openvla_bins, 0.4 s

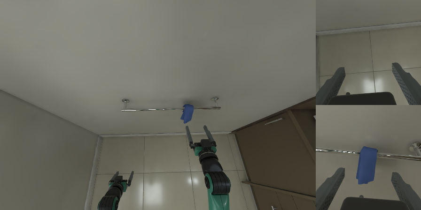R 193 117 591, -2 -58 82, 100 -2 1, 80. L -200 416 714, -1 5 100, 100 -2 1, 80. Base. Camera 840, 0 -44 -90

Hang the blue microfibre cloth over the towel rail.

done
